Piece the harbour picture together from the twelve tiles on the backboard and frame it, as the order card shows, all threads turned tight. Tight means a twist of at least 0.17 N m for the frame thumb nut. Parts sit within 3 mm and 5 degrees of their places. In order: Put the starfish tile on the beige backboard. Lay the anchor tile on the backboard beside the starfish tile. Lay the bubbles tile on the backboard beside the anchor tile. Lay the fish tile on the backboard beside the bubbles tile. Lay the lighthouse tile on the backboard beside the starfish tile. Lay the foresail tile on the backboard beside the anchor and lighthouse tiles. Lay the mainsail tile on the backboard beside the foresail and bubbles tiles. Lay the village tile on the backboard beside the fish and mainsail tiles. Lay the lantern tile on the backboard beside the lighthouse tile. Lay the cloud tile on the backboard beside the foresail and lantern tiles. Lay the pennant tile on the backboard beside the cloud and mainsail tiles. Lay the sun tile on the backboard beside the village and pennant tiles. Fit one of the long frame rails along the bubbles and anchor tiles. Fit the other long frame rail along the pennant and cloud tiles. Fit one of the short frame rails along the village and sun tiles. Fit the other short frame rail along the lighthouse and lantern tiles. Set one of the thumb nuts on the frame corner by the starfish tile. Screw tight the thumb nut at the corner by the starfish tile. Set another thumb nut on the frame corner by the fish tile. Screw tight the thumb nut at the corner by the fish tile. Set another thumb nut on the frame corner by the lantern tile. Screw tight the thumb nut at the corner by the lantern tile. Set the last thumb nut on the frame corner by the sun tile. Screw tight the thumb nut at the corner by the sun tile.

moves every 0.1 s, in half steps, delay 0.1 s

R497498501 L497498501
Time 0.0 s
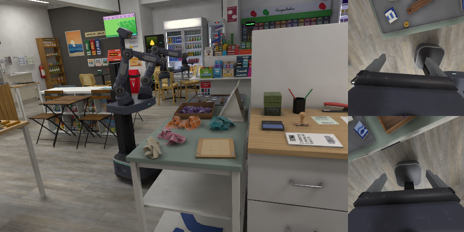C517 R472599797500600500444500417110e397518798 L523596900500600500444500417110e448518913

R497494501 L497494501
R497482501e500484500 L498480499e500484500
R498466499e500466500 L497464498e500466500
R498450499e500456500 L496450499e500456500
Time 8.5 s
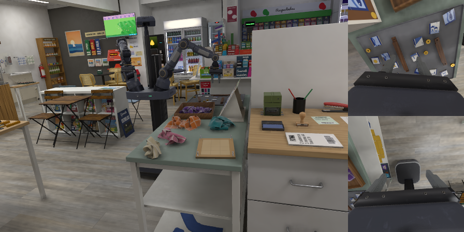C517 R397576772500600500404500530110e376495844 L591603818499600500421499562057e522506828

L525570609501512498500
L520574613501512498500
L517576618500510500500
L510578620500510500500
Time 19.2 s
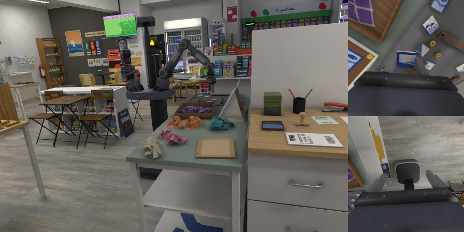C517 R397576772500600500404500530110e376495844 L578619805500600500471500596049e523508826

B505501499
B511501500
B517502500
B523503500
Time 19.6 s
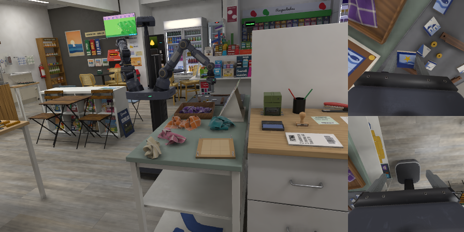C517 R397576768500600500404500530110e375495840 L577619801500600499471501596049e522508822

B528503499
L499498502 B534503499
B539504499
B543505500
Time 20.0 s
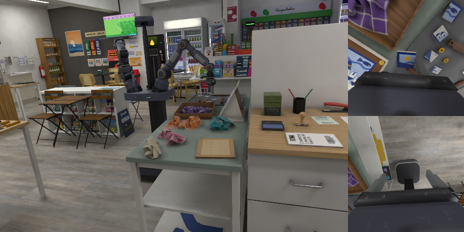C517 R394576757500600500405500530110e373495831 L574619789500600499471500596049e520508813

B548506500
B554506499
B557506499
B561506499
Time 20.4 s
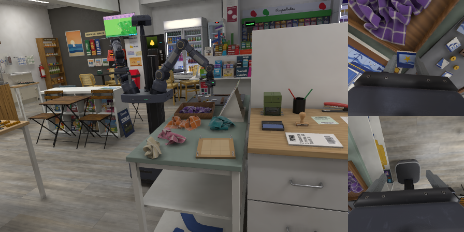C517 R390576736500600500405500530110e370495811 L571619768500600499471500596049e516508793

B564507499
B566507499
B569508499
B572508499
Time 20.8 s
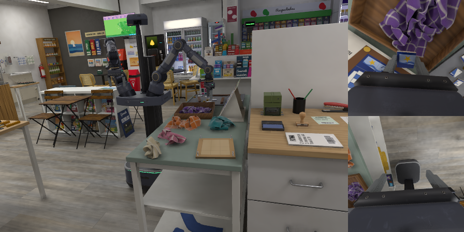C517 R383576705500600500405500530110e363495778 L564619736500600499472500596049e509508758

B573508499
B573507499
B574508498
B576508498
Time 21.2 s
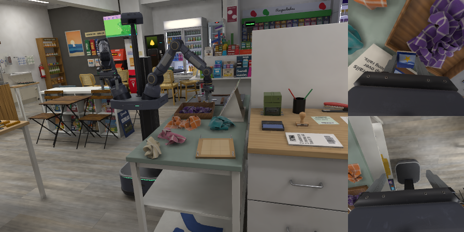C517 R377576675500600500405500531110e356495747 L557619705500600500472500596049e503508727

B576508499
B574508499
B573508499
B572508499
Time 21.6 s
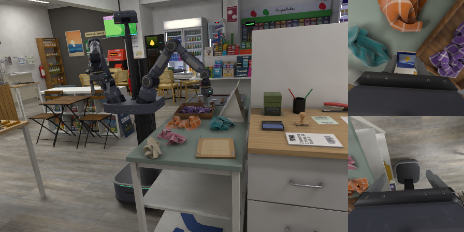C517 R370576647500600500405500531110e351495723 L551619677500600500472500596049e498508703

B570508499
B568507499
B565507499
B562507499
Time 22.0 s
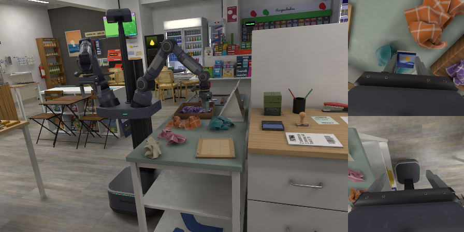C517 R364576618500600500405500531110e345495694 L545619647500600500472500596049e491508673

B558506499
L499498504500500500500 B555506499
B549505499
B545505499
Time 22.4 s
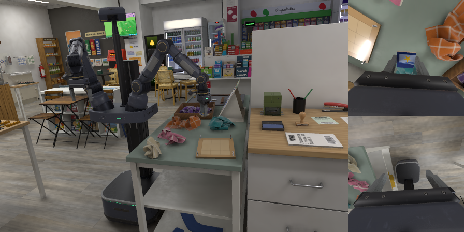C517 R359576594500600500405500532110e340495670 L540619623500600500473500596049e486508648

B541504500
B535504499
B531503499
B524503500
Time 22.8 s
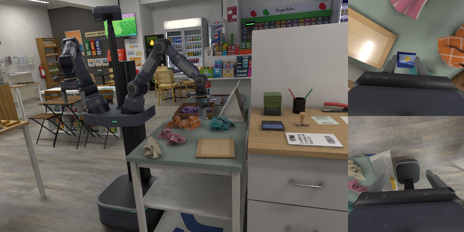C517 R355576578500600500405500532110e336495652 L536619606500600500473500596049e482508631

B519502500
B513502500
B507501500
hold
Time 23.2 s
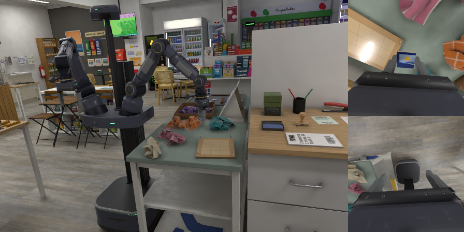C517 R353576571500600500405500532110e334495644 L534619599500600500473500596049e480508622

hold
hold
hold
L498498496
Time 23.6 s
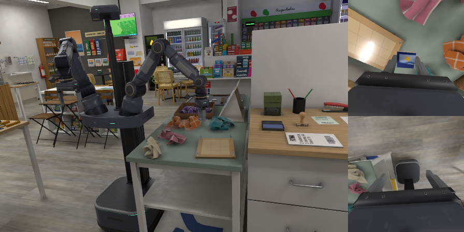C517 R353576571500600500405500532110e334495643 L534619599500600500473500596049e480508622

L499498487500504500500
L497500464500510500500
L495504439500516500500
L493510411498520499500
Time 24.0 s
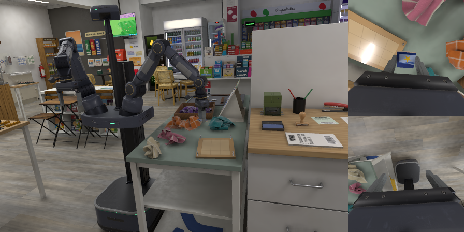C517 R353576571500600500405500532110e334495643 L534619593500600500478500597049e481509621

L493518396498524499500
L494528387500526500500
L493536385500528500500
L493542389498526499500
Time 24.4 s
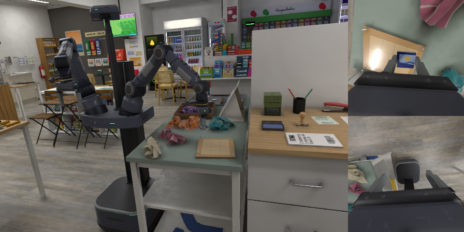C517 R353576571500600500405500532110e334495643 L533624571499600501495499600049e484516611

L493546392498526499500
L493546406498522499500
L494542423498518499500
L497526454498512499500
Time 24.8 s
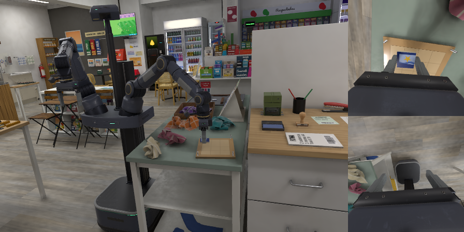C517 R353576570500600500405500532110e334495643 L532634549500600500513500599049e487531599

L497512479
L497502493
hold
hold
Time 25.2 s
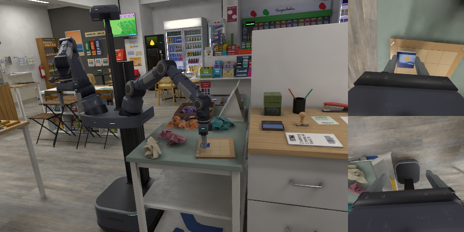C517 R353576571500600500405500532110e334495644 L531637544500600500517500599049e487537594

hold
hold
hold
L501496503
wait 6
L499498502
L500502500
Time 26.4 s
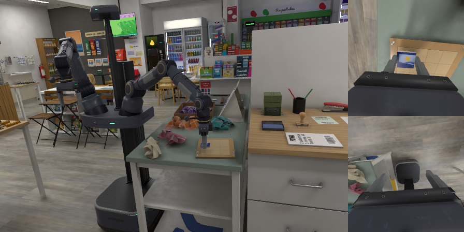C517 R353576571500600500405500532110e334495643 L532637544500600500517500599049e487537595

L498510499
L498516499
L500522500
L500524500
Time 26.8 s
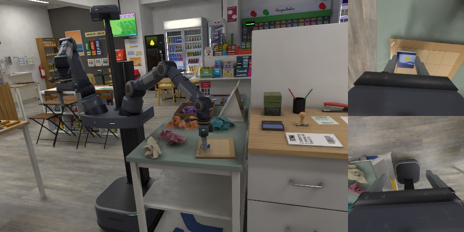C517 R353576571500600500405500532110e334495643 L532640543500600500517500599049e488540593

L499524502
L499520502
L501512503
hold
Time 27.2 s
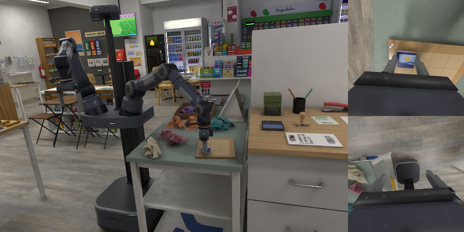C517 R353576571500600500405500532110e334495643 L532645543500600500517500599049e489543592

L498500503
L498498503
hold
hold
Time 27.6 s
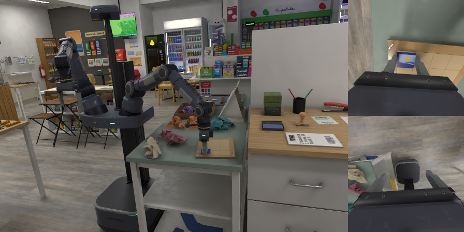C517 R353576571500600500405500532110e334495643 L532646543500600500517500599049e489543592

L499498502500500500510
L499498502500500500508
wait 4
L499494502
L499490502
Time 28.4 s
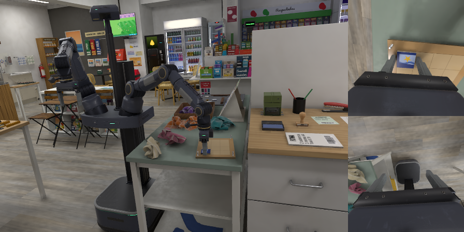C517 R353576571500600500405500532110e334495643 L532646543500600500517500599057e489543592

L499482502
L498472503
L499462509500498500500
L499458516500496500500
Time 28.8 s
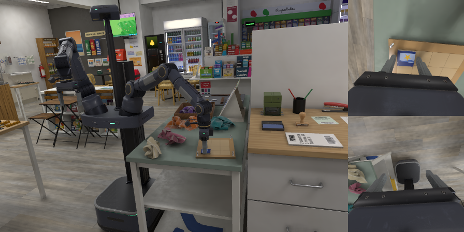C517 R353576571500600500405500532110e334495643 L532642543500600500517500599057e488539594

L500460536500488500500
L500458565500478500500
L499454594500470500500
L499452613500464500500
